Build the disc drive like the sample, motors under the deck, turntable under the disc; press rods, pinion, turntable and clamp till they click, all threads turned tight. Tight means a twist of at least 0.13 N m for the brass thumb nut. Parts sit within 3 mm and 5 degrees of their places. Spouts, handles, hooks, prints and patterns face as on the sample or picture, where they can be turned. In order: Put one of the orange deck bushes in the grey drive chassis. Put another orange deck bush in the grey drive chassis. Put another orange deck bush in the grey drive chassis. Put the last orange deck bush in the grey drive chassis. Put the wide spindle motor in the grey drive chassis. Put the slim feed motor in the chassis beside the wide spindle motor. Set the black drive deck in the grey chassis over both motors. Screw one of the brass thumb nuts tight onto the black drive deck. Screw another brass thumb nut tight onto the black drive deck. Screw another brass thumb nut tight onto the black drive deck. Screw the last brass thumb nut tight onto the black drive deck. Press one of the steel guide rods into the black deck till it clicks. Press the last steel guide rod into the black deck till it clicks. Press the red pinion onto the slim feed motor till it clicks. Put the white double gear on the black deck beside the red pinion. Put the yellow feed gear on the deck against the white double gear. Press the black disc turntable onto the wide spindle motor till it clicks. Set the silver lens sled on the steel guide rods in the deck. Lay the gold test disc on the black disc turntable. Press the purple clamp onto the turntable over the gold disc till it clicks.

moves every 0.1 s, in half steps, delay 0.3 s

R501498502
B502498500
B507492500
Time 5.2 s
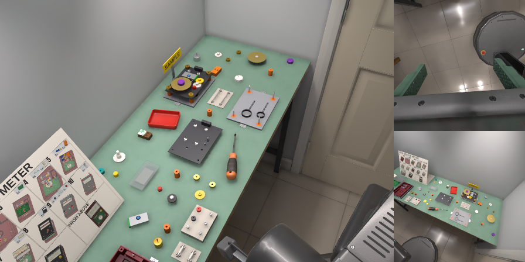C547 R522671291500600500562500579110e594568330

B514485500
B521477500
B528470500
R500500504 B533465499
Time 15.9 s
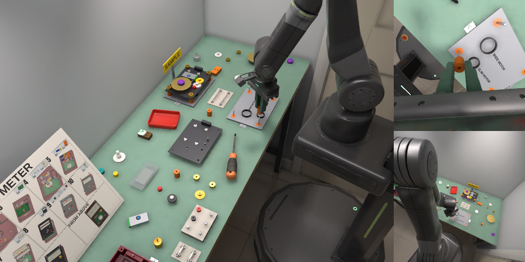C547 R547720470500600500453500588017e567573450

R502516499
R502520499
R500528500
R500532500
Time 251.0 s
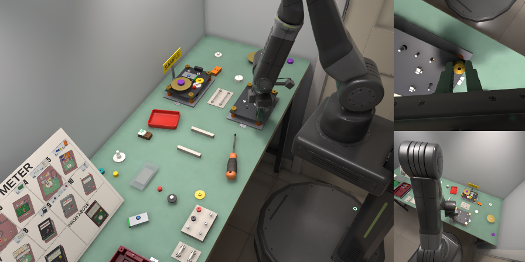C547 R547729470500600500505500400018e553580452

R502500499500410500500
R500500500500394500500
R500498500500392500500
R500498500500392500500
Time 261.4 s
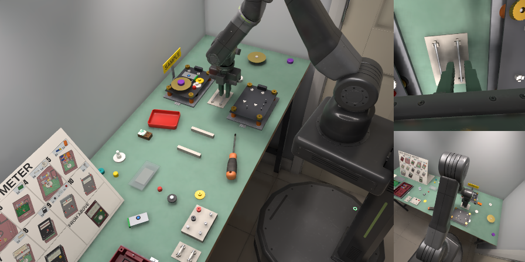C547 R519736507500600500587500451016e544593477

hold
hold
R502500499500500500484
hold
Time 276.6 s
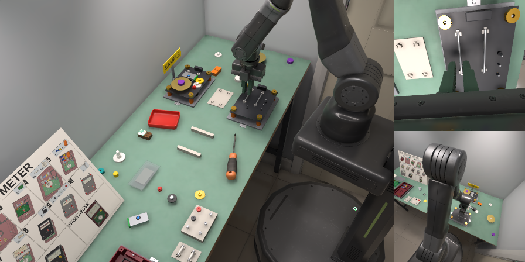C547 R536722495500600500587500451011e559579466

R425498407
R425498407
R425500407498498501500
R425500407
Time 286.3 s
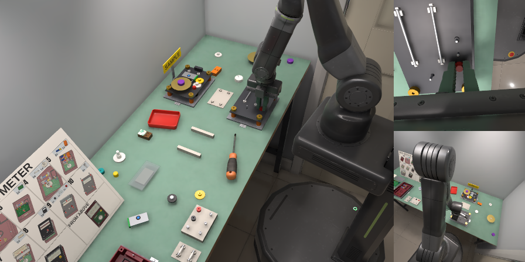C547 R551729481500600500588500452011e556580462

R500502500
R500498500
R500496500
R502494499
R503494501
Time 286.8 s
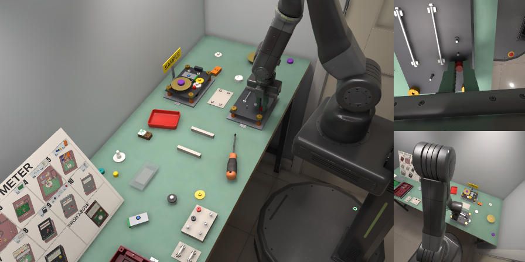C547 R551729481501600500588500452011e556580462

hold
hold
R502498499
R502500499501500502510
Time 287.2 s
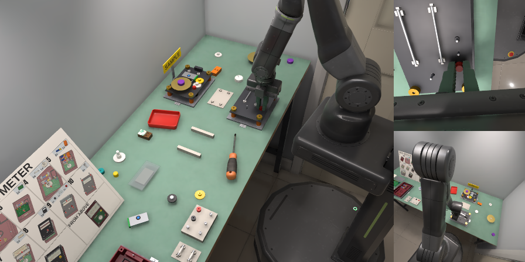C547 R551728481500600500588500452011e557580462

R502502499500500500509
R500502500500500500500
R500500500
hold
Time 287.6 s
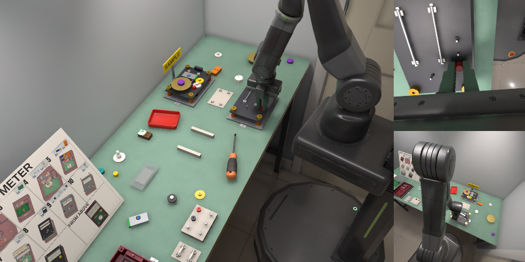C547 R551729481500600500588500452020e556580462

hold
hold
hold
hold
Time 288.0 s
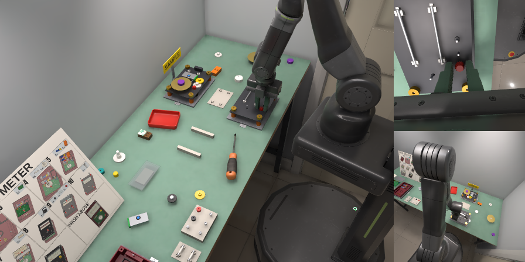C547 R551729481500600500588500452020e556580462

R503486501
R500472504
R494470520
R486476542
R475484574
R465490600500500500505
R461496615
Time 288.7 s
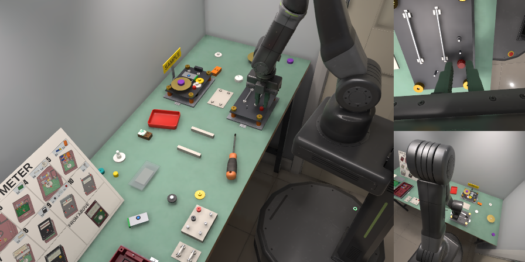C547 R550724485500600500588500452020e563576462

R460498618
R462498617
R461498615
R460500616
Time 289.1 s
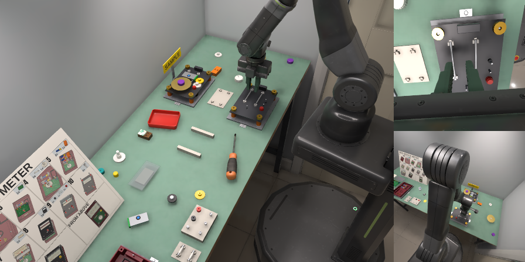C547 R542722507500600500588500452025e563580476

R460500616
R461498615
R461498615
R461500615
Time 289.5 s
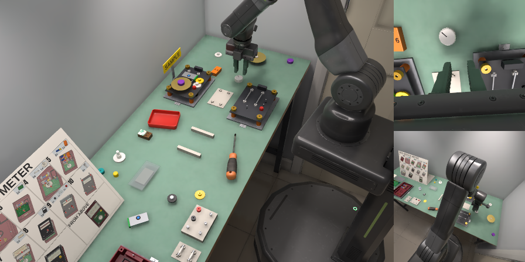C547 R533722533500600500588500452025e559588489

R461502615
R462506611
R463512606
R469524585
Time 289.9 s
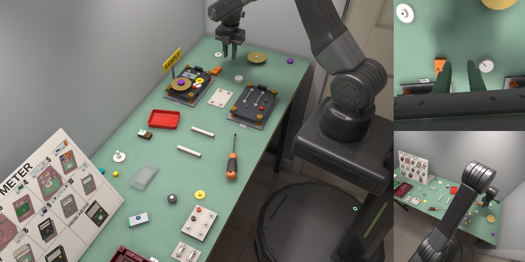C547 R524722559500600500588500452025e555600503

R480534560
R488532532
R494522511
R498510501
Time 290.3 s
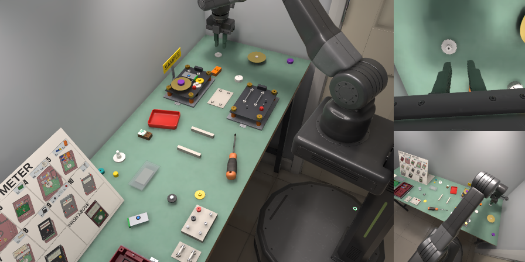C547 R517726580500600499588499452025e551615514

hold
hold
hold
hold
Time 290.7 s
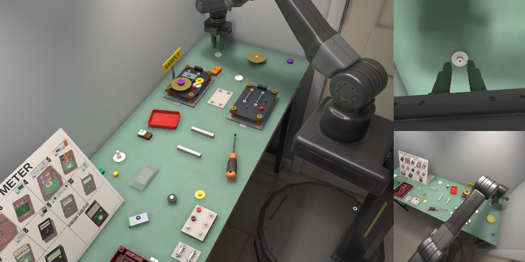C547 R516731583500600500588500452025e550618516

R500498496
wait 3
R501506497
R501516497
R501526497
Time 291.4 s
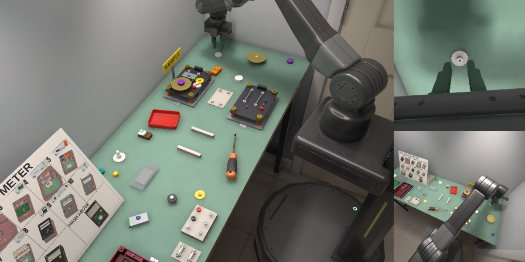C547 R516731583500600500588500452025e550618515

R502528499
R502522499
R502512499
R501506497
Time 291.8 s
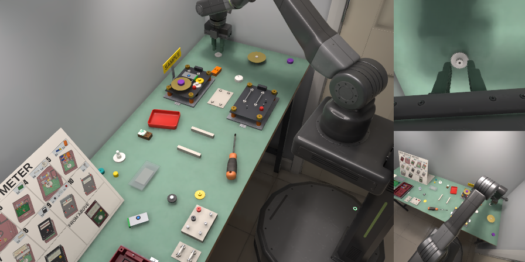C547 R516735583500600500588500452025e549621517

hold
hold
R501498497500502500482
hold
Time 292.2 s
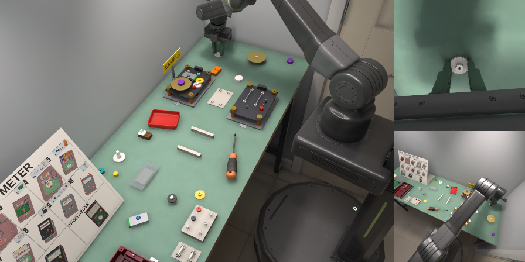C547 R516738583500600500588500452025e549622517

R501498497500500500500
hold
hold
hold
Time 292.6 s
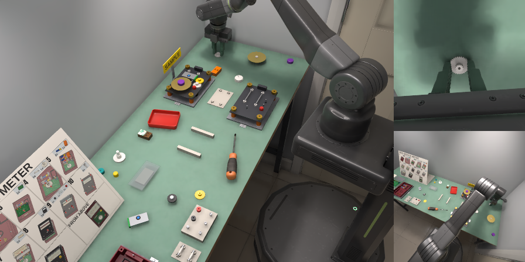C547 R516738583500600500587500451025e549622517

hold
R500498500500500500497
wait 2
R501498497
R501496497
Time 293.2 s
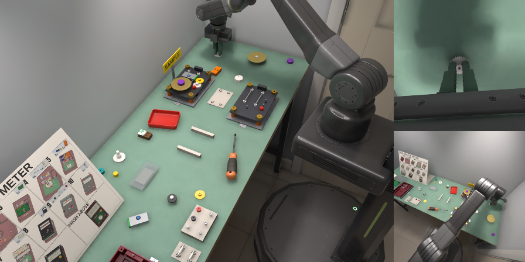C547 R516738583500600500587500451009e549622517

R501484497
R502468495
R508442483
R512424465
R524430433
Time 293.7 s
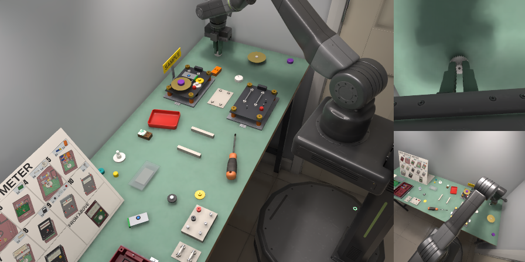C547 R516735582500600500587500451009e550620516

R536450408
R542470392
R542486387
R544496387
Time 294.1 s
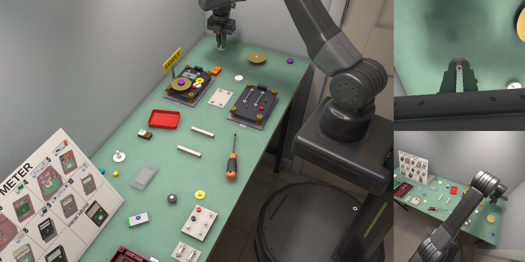C547 R521721569500600500587500451009e555603506

R544500387
R544500387
R544498387
R544498387
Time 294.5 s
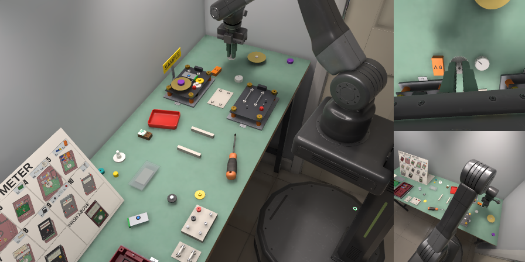C547 R531720545500600500587500451009e560590493

R544498387
R545500388
R545500388
R544500391
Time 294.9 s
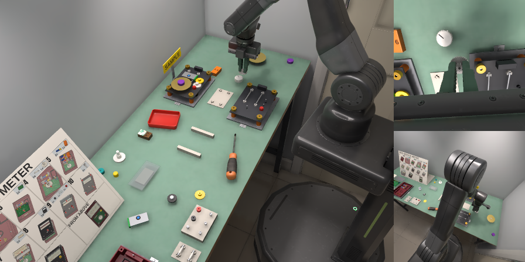C547 R540720520500600500587500451009e564581480

R542502396
R536506412
R528510432
R516514459
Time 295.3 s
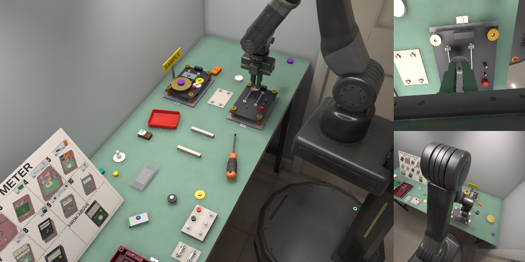C547 R549720496500600500587500451009e567575467

R507516481
R502510495
R502502499500498500500
hold
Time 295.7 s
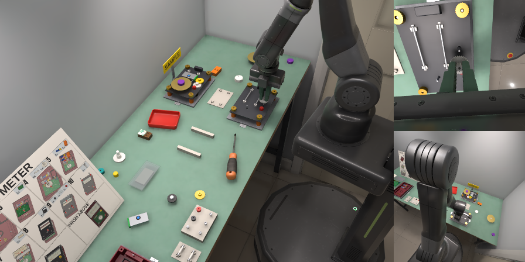C547 R553723486500600500587500451009e565575463

hold
R500500500
hold
R500500500
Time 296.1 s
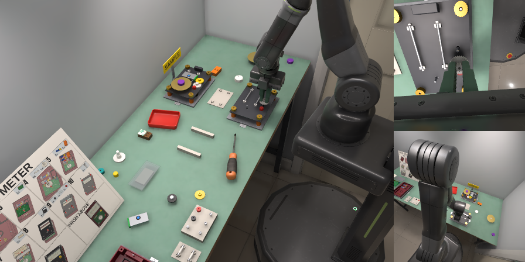C547 R553723486500600500588500452009e564576463

R501502502
hold
hold
hold
R501506497
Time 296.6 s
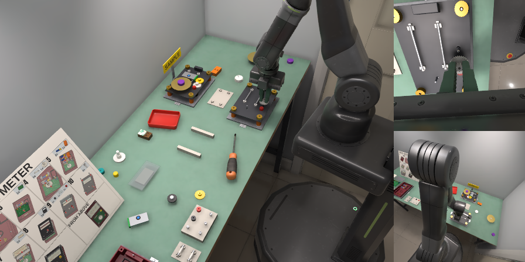C547 R553724486500600500588500452009e564576463

R501514497
R502518499
R500516500
R502514499
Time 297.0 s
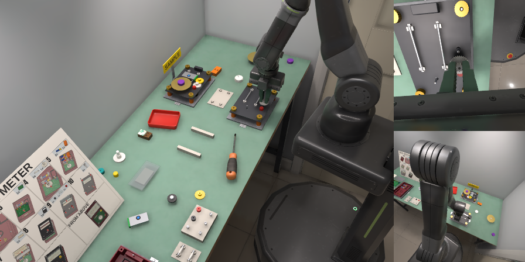C547 R553725486500600500588500452009e562577464

R502514499
hold
R500502500
hold
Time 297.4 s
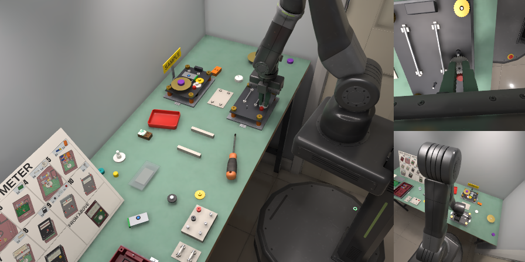C547 R553729486500600500588500452009e558580466

hold
R500502500500500500509
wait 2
R502500499
hold
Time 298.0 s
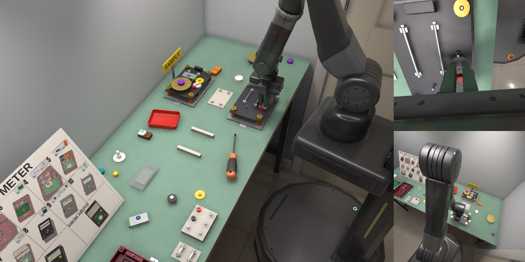C547 R553729486500600500588500452018e557580466

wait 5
R502498499
hold
hold
hold
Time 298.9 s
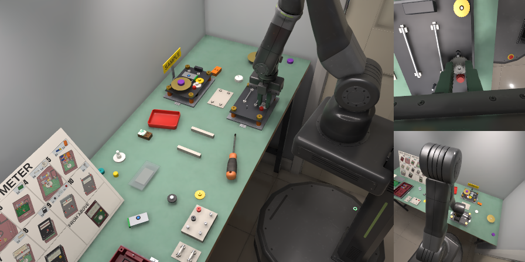C547 R553729486500600500588500452018e557580466

R503486501
R501472497
R490468483
R476474463
R457482436
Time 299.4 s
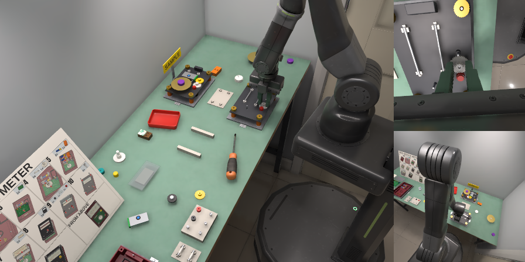C547 R553726486500600500588500452018e561578464

R441488413500502500508
R434494401
R432498397
R431500395
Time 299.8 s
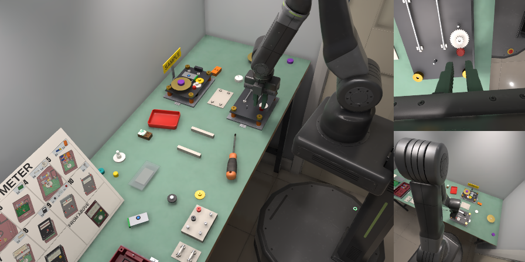C547 R544722473500600501587500451018e563575452

R428500394
R429500396
R429500396498502501500
R429500396
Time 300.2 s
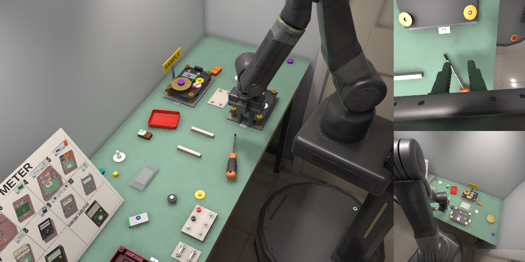C547 R529722450501600501587500451026e559576437

R429500396
R429500396
R430502398
R434508401498502501500
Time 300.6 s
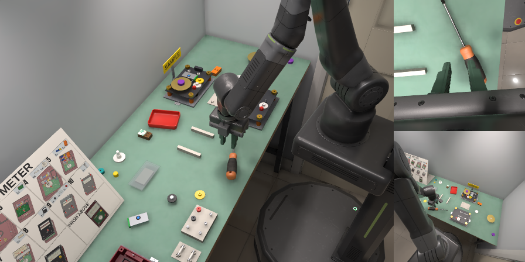C547 R513722427500600501587500450026e555581424

R437514408
R449526424
R464536446
R482534471
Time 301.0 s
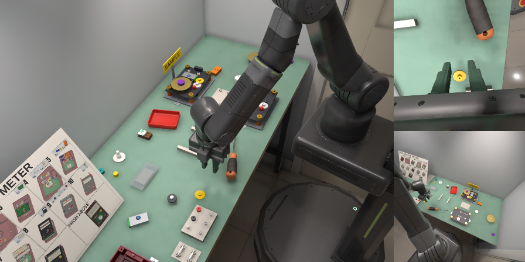C547 R498724405501600501586500450026e549588412

R493524490
R500510500
hold
R503500501
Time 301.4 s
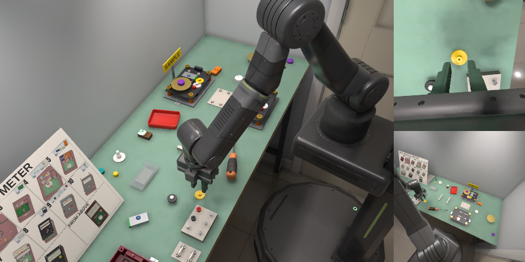C547 R493730397500600501586500450026e543595406

hold
hold
hold
R501498502
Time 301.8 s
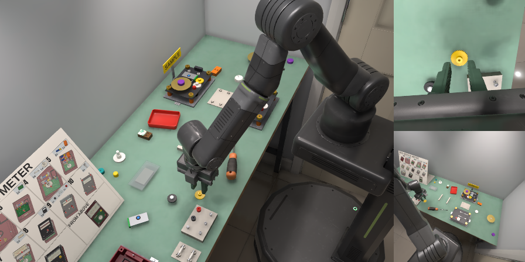C547 R493731398500600500586500450026e543595406

hold
R501498502
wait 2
R504508503
R504518503
R503524501
R501526502
R501522502
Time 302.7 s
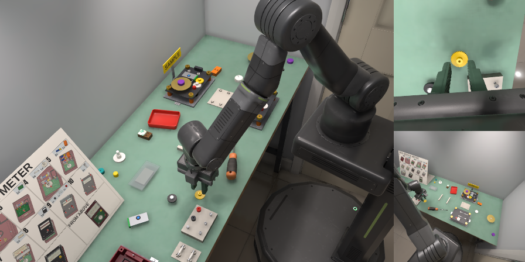C547 R493733398500600500586500450026e542596406

R503514501
R503506501
hold
hold
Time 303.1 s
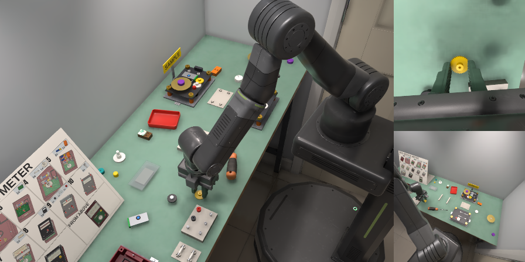C547 R493738398500600500586500450026e539599405

R500498500500500500481
hold
hold
hold
hold
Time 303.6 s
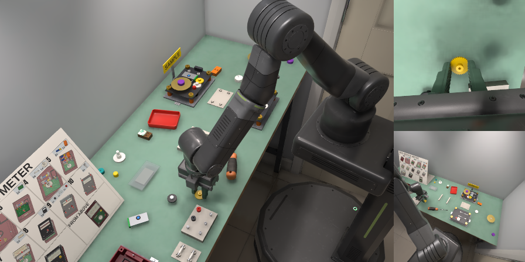C547 R493738398500600500586500450026e539600405

hold
hold
R503498501500500500496
R503498501500500500504
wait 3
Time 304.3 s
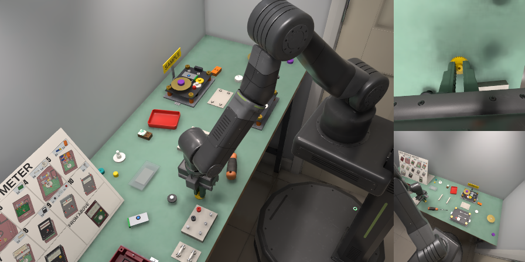C547 R493738398500600500586500450011e539599405

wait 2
R501486502
R504470503
R510444513
R519426526
R535430552
R551446576
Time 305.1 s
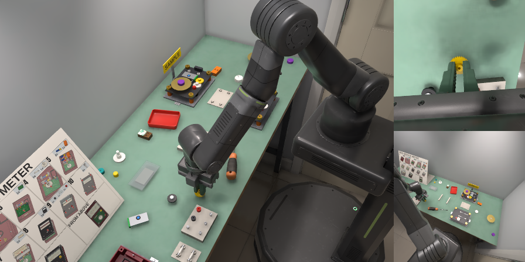C547 R494732399500600500586500450011e543595407

R560468591500500500500
R565486596
R567496596
R567498596500498500500
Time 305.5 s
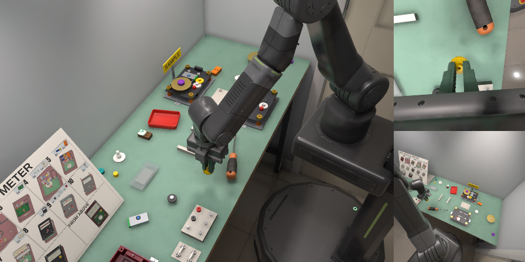C547 R503720414500600500586500450011e553583418

R566498597
R566500597
R567500596
R566498599
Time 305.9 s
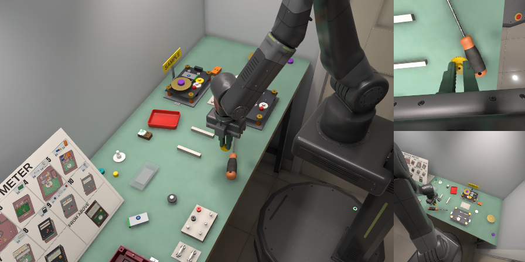C547 R518719435500600499587500450011e559577429

R566498599502498499500
R566500597
R566500597
R566500597
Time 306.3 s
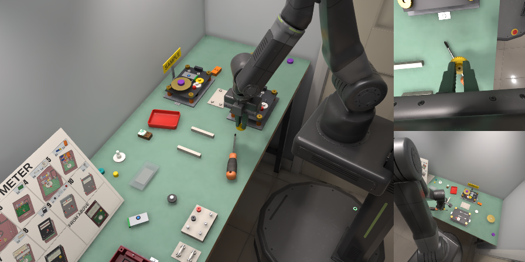C547 R533719456500600499587500451011e563574441

R564502594
R560504589
R550506574502498499500
R538508557
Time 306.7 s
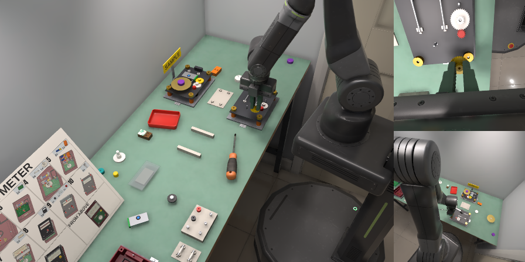C547 R547719477500600499587500451011e567573455

R524510537
R512512521
R506508508
hold
